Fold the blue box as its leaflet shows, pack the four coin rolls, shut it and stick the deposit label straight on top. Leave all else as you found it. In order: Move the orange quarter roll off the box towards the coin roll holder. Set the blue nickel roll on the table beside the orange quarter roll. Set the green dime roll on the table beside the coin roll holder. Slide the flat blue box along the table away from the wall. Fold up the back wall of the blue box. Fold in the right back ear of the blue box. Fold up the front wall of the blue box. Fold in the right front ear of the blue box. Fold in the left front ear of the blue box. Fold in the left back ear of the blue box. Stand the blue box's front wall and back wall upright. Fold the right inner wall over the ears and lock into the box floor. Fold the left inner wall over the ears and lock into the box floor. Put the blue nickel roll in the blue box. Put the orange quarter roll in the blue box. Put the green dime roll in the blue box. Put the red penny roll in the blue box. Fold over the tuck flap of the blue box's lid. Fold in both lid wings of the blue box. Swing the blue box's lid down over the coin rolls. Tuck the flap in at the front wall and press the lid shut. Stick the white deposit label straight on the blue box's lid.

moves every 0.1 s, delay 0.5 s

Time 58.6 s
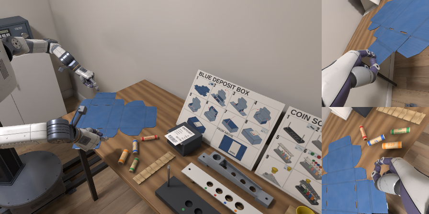C535 R433661438483541590572567483000t533578594i529610621m505540564r490538559l478537554e343621382 L389684563513599496404514526000t533422594i529390621m505460564r490462559l478462555e307643637

R527496521516517516500
R517497513510511510500
R507499505
R500500500
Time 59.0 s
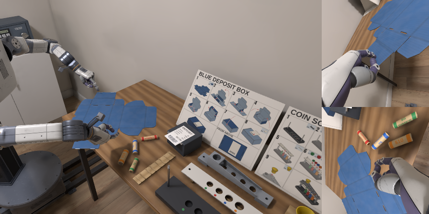C535 R445659447500516599550585486000t533578594i529610621m505540564r490538559l478537554e351624391 L389684563513599496404514526000t533422594i529390621m505460564r490462559l478462555e308643637

hold
hold
hold
hold
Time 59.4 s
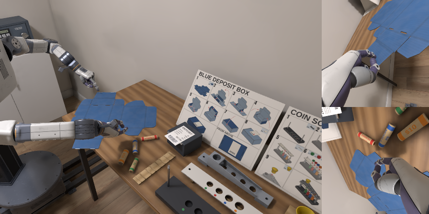C535 R455657454518500598532595494000t533578594i529610621m505540564r490538559l478537554e355626397 L390684563513599496404514526000t533422594i529390621m505460564r490462559l478462555e308643637

L500500501
hold
hold
hold
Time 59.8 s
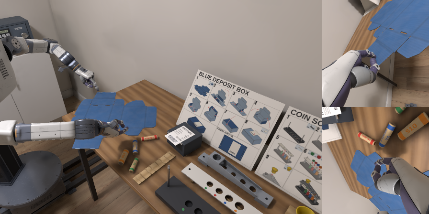C535 R454657454518500598532594494000t533578594i529610621m505540564r490538559l478537554e355626397 L389684563513599496404514526000t533422594i529390621m505460564r490462559l478462555e307643637

hold
R500499502500499500500
R500498505500498499500
R501496510500497498500e504504506
R501496512499497498500e504508507
R500495514499496497500e504511508
R500495515500495496500e504513510
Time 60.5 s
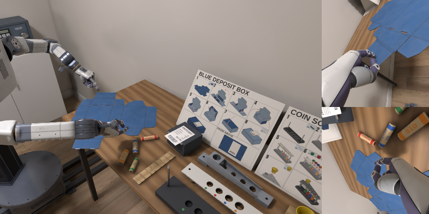C535 R454657454518500598532594494000t533578594i529610621m505540564r490538559l478537554e355626397 L389684564513599496404514526000t533422594i529390621m505460564r490462559l478462555e307643637

R501495515500495496500e504515512
R501497513499496497500e504517513
R502498510499497497500e503519514
R502499507500498497500e502520514 L500500500
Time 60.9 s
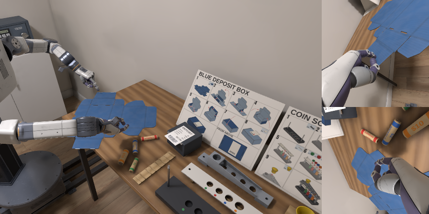C535 R454655459513501599535593495000t533578594i529610621m505540564r490538559l478537554e356629399 L389684564513599496404514526000t533422594i529390621m505460564r490462559l478462555e307643637

R502502503500499497500e501521514
R502506499500501498500e500523514
R503510495500502500500e498522515
R502514491501503502500e498522515
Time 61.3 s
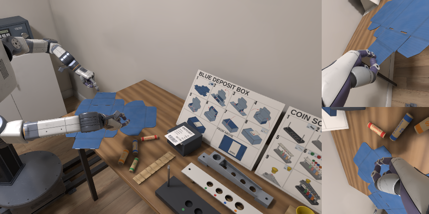C535 R454654464507501600540592496000t533578594i529610621m505540564r490538559l478537554e358635405 L389684564513599496404514526000t533422594i529390621m505460564r490462559l478462555e307643637

R501517489501503502500e497521514
R500520488501504503500e496520513
R499520488501504504500e496518512
R497521487501504505500e496516510
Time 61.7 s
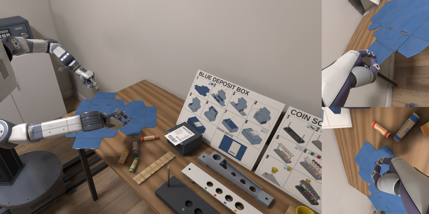C535 R455655464507501600543590496000t533578594i529610621m505540564r490538559l478537554e358644410 L389684564513599496404514526000t533422594i529390621m505460564r490462559l478462555e307643637

R497520489501504504500e496515509
R497518490500503504500e496511508
R497514493500502503500e497509506
R498509495500502502500e498506503
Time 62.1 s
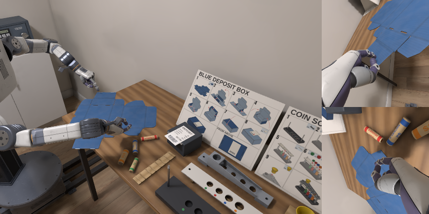C535 R456663459512500599539592495000t533578594i529610621m505540564r490538559l478537554e357652416 L389684563513599496404514526000t533422594i529390621m505460564r490462559l478462555e307643637

R499504498
R500501500
hold
hold
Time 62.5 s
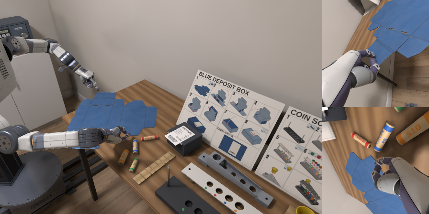C535 R455671455516500599533594494000t533578594i529610621m505540564r490538559l478537554e355657419 L389684563513599496404514526000t533422594i529390621m505460564r490462559l478462555e307643637

hold
L500509500
L499517499
L499518499
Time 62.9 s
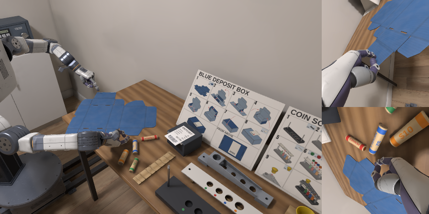C535 R454672454518500598532594494000t533578594i529610621m505540564r490538559l478537554e355658419 L389684564513599496404514526000t533422594i529390621m505460564r490462559l478462555e307643637

L500513500
L500510500
R500500502 L500509500i499501501
R503501511 L500506500
R505502522
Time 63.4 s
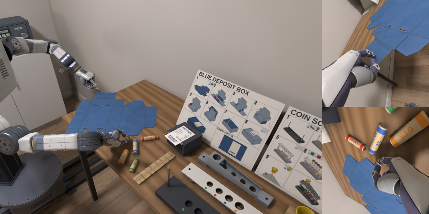C535 R454672454518500598532594494000t533578594i529610621m505540564r490538559l478537554e355658419 L389689563513599496404514526000t533422594i529390621m505460564r490462559l478462555e307645636

R507502529
R506502528 L500500500
R504501518 L500494499
R502500506 L501486495
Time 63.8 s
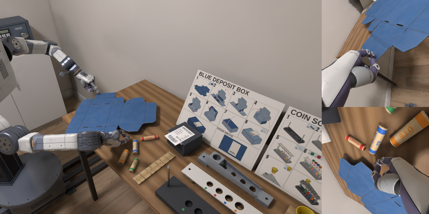C535 R455672456518500598532594494000t533578594i529610621m505540564r490538559l478537554e355658420 L389692563514599496405514526000t533422594i529390621m505460564r490462559l478462555e306646636

L501477482
L501474466
Ri500499500 L502480450
L504489440i500499500
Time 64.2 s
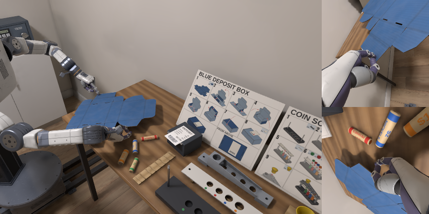C535 R457673466517500598532594494000t533578594i529610621m505540564r490538559l478537554e357658425 L389692563514599496405514526000t533422594i529390621m505460564r490462559l478462555e306646636

L504495433e551541444
L505498432e549532439
L505499432
L505499433
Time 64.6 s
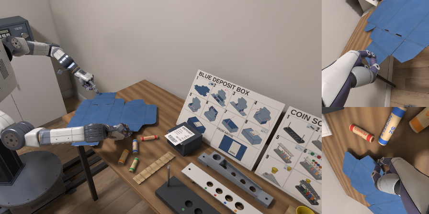C535 R457673466518500598532594494000t533578594i529610621m505540564r490538559l478537554e357658425 L390683551514599496404514526000t533422594i528391622m505460564r490462559l478462555e316655629

L504498432
L505500435
L503511451e515506457
L502522470
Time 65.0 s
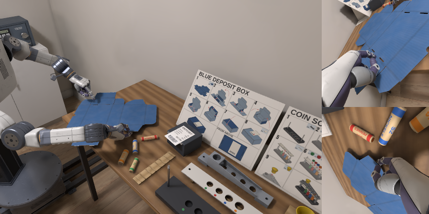C535 R457673466518500598532594494000t533578594i529610621m505540564r490538559l478537554e357658425 L392681524513599496404514526000t533422594i528390622m505460564r490462559l478462555e336670605

L501526488
L500522496
L500513501
L499507501i501500500
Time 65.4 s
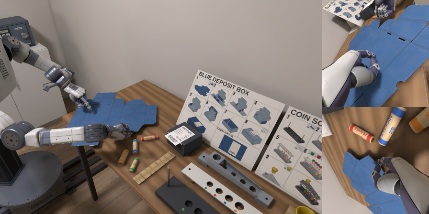C535 R457673466518500598532594494000t533578594i529610621m505540564r490538559l478537554e357658425 L394682500513599496404514526000t533422594i528390622m505460564r490462559l478462555e347674580

Li501501500
Ri500499501
Li501503501
R495497502502500500500 Li501504501
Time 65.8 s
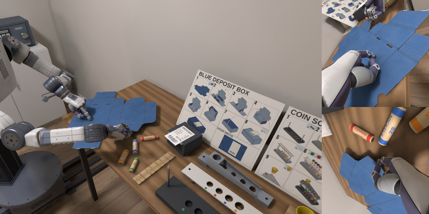C535 R457673466518500598532594494000t533578594i529610621m505540564r490538559l478537554e357658425 L394690495514599496405515526000t533422594i528388621m505460564r490462559l478462555e345677579

R487490506504499498500i500498501 Li500505502
R479488509505496496500i500498501 Li500506502
R475490509504491492500 Li500505502
R474495507500487490500 Li500506502
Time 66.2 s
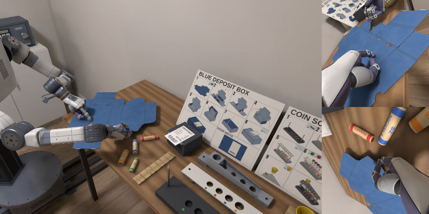C535 R457673466518500598532594494000t533578594i529611621m505540564r490538559l478537554e357658425 L394691495515599495405515526000t533422594i529387620m505460564r490462559l478462555e344677579

R475499506496484488500i499496501
R478500506494484487500
R480501506492484486500 Li500506503
R481502505491484486500i499495502
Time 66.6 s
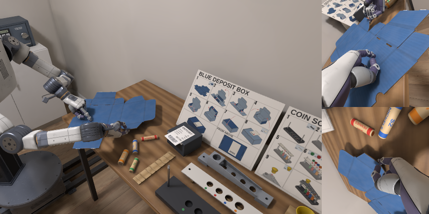C535 R449669469512494599538593501000t533578594i530612621m505540564r490538559l478537554e352665424 L394690495515599495405516526000t533422594i529388620m505460564r490462559l478462555e344677579

R482502505491484486500i499494503 Li500507503
R483502504491486485500i499493503 Li500508503
R483503504490489483500
R481503505491492482500i497488505 Li501508503
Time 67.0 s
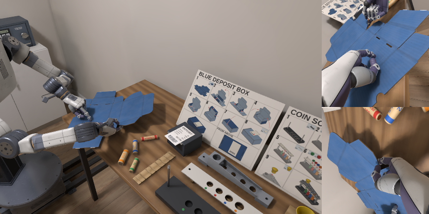C535 R440668471493500600551586504000t533578594i530613620m505540564r490538559l478537554e349667422 L394690495516599495405517525000t533422594i529388620m505460564r490462559l478462555e344677579

R481503506492496480500 Li501507503
R480504505493500479500i497487505 Li501505502
R478504505496503479500i497486505
R476504505500504480500i497485505 Li500505501
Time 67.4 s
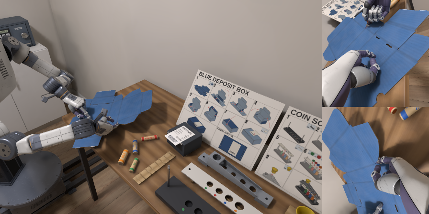C535 R433670472475517595568574504000t533578594i531618618m505540564r490538559l478537554e347669419 L394690495517598494405517525000t533422594i529389621m505460564r490462559l478462555e344677580

R473506505503505480500i497486505
R471510504505504481500i498487504 Li500504501
R469513502507502484500i498488504 Li501502500
R469516501506500490500
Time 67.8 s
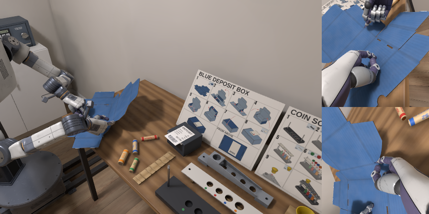C535 R425672473480535592586551499000t533578594i529615619m505540564r490538559l478537554e336677415 L394690495516599495405517525000t533422594i529393623m505460564r490462559l478462555e344677580

R470519501504499495500 Li501501500
R485512501501499500500i499494502
R509496501500499503500i498493502 Li500501501
R528486502497499507500t501501500i496493502 Li500501501
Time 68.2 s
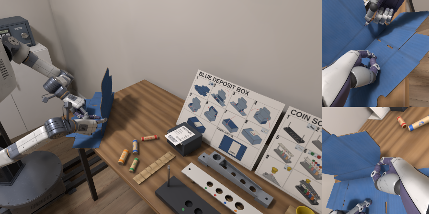C535 R415674474496535594597525494000t533578594i528606622m505540564r490538559l478537554e317688415 L394690495516599495405517525000t533422594i529393622m505460564r490462559l478462555e344677580

R536486501495498513500 Li500501501
R538491498494499520500
R538497493493501524500i499497501 Li500501501
R532503488495504525500 Li500501500
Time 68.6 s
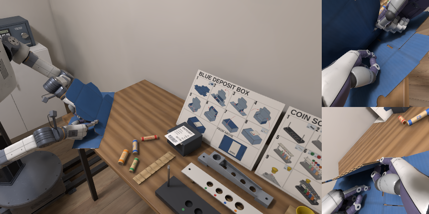C535 R407678474498531595598519496000t532577595i530608622m505540564r490538559l478537554e309691415 L394690495516599495405516525000t533422594i529392622m505460564r490462559l478462555e344677580

R525504483499507525500i500503499
R517502480503509525500i502507498 Li500501500
R512499479505509525500i502508497 Li500501501
R509497479507508525500 Li500502501
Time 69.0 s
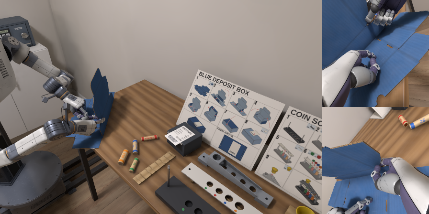C535 R420673474490536593592538495000t533578595i527602624m505540564r490538559l478537554e331681414 L394690495515599495405516526000t533422594i529391622m505460564r490462559l478462555e344677579

R508497480507508525500 Li500502501
R506497484506506520500
R504499492503503510500
hold
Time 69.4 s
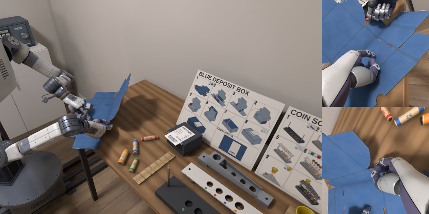C535 R430674466486530594569571488000t533578595i528607622m505540564r490538559l478537554e341672414 L394690495515599495405516526000t533422594i529390621m505460564r490462559l478462555e344677579

hold
hold
hold
hold
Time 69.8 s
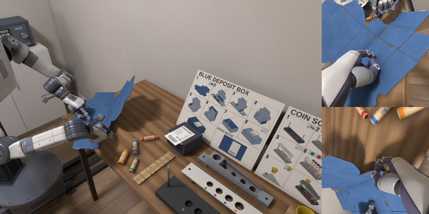C535 R432672460488518598547588489000t533578595i529609621m505540564r490538559l478537554e346666414 L394690495515599495405516526000t533422594i529390621m505460564r490462559l478462555e344677579

R501502500
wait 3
R489494501
R478486503
R472482506
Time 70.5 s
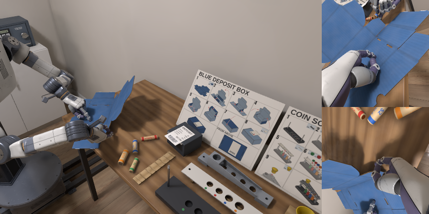C535 R432672460488519597547588489000t533578595i529609621m505540564r490538559l478537554e346667414 L394690495515599495405516526000t533422594i529390621m505460564r490462559l478462555e344677579

R473483509
R475489517i500499501
R478494524
R484500529
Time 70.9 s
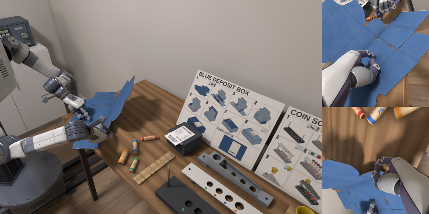C535 R429671460488519597547588489000t533578595i529609621m505540564r490538559l478537554e344669413 L394690495515599495405516526000t533422594i529390621m505460564r490462559l478462555e344677579

R490505531i499498501 Li500501501
R499510532i499498501
R507512531
R515515527
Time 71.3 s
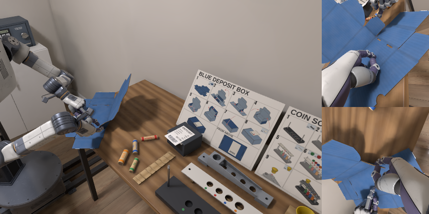C535 R417665467488519597547588489000t533578595i529611621m505540564r490538559l478537554e338673412 L394690495515599495405516526000t533422594i529390621m505460564r490462559l478462555e344677579

R519515523 Li500501500
R516511514
R507505504 Li500501500
R491493487
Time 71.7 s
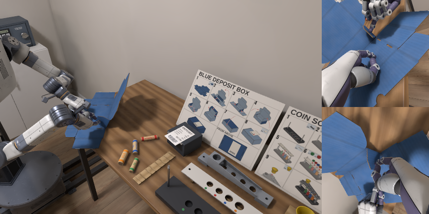C535 R415667478488519597547588489000t533578595i529610622m505540564r490538559l478537554e338677418 L394690495515599495405516526000t533422594i529390622m505460564r490462559l478462555e344677579

R479483472i501501499 Li499502501
R482481460
R492485454500499500500 L501502501
R490489455498496495500i500501500 L503493502502502502500
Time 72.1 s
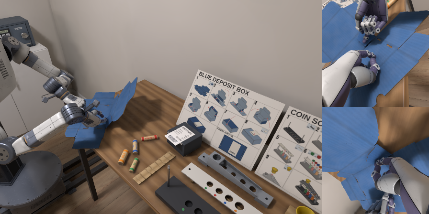C535 R421672486487519597547588489000t533578595i528608622m505540564r490538559l478537554e341676423 L394690495515599495405516526000t533422594i529390621m505460564r490462559l478462555e344677579

R483493461496492489500 L505484503502506503500
R484500474492484478500 L511484505503516503500
R492505486489477468500 L517490507504525503500i501499500
R497509493487474463500 L521496509504530503500
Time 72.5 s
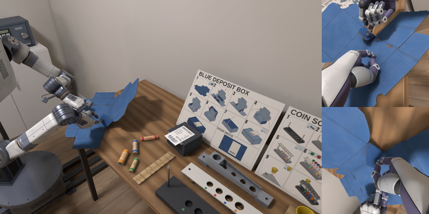C535 R415666474488519598547588489000t533578595i529609621m505540564r490538559l478537554e337675414 L394690495515599495405516526000t533422594i528389621m505460564r490462559l478462555e344677579

R498509494487474462500 L522497509503531504500
R497509493487474462500 L522497508503531504500
R496509493487474462500 L522496507503531503500
R495509494488474462500 L521497508504531503500
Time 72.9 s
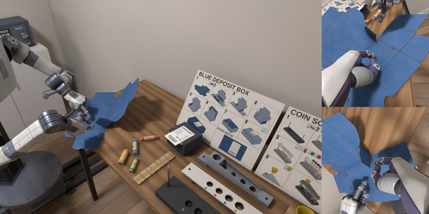C535 R409664460478530593567574492000t533578595i529610622m505540564r490538559l478537554e332674405 L397685496512599497409512541000t533422594i528391622m505460564r490462559l478462555e349671583

R494509493487474462500 L521497508504531503500
R494510493487474462500 L521497507503531503500
R494511493487474462500 L519498506503530503500
R493511493488474462500 L516501506503525503500
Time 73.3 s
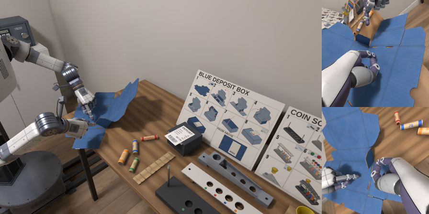C535 R408669456471560575595530513000t533578595i529610622m505540564r490538559l478537554e327675401 L405684500505600499435504576000t533422594i529390622m505460564r490462559l478462555e354662590

R491512493489476462500 L511506504502519502500
R484515496493482464500 L506513502501511501500
R475518501499488468500e452524510 L502516501
R463523507509497472500 L500512500
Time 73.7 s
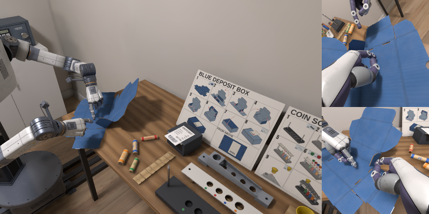C535 R406674453487584553587484546000t533578595i529610622m505540564r490538559l478537554e321676398 L414683503501600502473498596000t533422594i529390622m505460564r490462559l478462555e361654586

R454527512518504476500 Li499500500
R446532515525510480500
R447531515527512483500 Li499500499
R464522511519509490500
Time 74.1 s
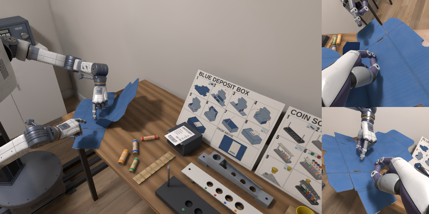C535 R402679450519588543553454571000t533578595i529610622m505540564r490538559l478537554e307682398 L418686505499600505496495600000t533422594i529390622m505460564r490462559l478462555e363652582

R487509505508504496500
Li500501500
hold
R501500500 Li499502501
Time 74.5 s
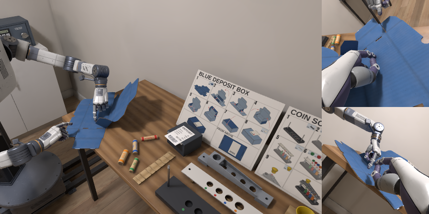C535 R384689456549563560537423551000t533578595i529610622m505540564r490538559l478537554e271695421 L418687504499600503496497600000t533422594i529390622m505460564r490462559l478462555e362653582

Li499500501
hold
R501500500 Li499502501
hold
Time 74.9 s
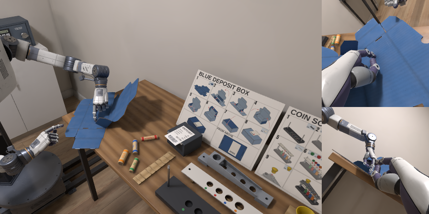C535 R378692458556553564535415539000t533578595i529610622m505540564r490538559l478537554e265695428 L418687504499600503496497600000t533422594i529389620m505460564r490462559l478462555e362653582

hold
R496514504e494497497
R493527508e490497500
R493533510e492499505
R499528510e499501504
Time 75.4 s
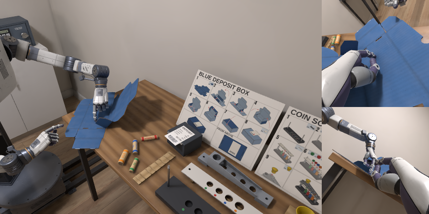C535 R378692458556553564535415540000t533578595i529610622m505540564r490538559l478537554e266695427 L418687504499600503496497600000t533422594i529390621m505460564r490462559l478462555e362653582

R507520512e506501497 Li499502501
R514510512499500500500e512502495
R513492511495500500500
R509477509490500501500
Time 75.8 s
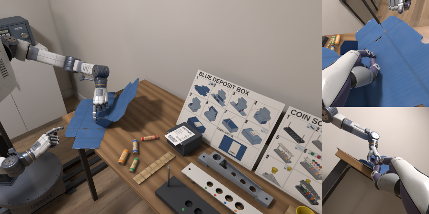C535 R376701460556553564535415540000t533578595i529610622m505540564r490538559l478537554e263694428 L418687504500600503496497600000t533422594i529390621m505460564r490462559l478462555e362653582

R507468509486500502500
R509466511485501502500 Li500502501
R514467513485502501500i499503499 L499506500503500500500
R518470513485502501500i499507497e532498481 Li502501501
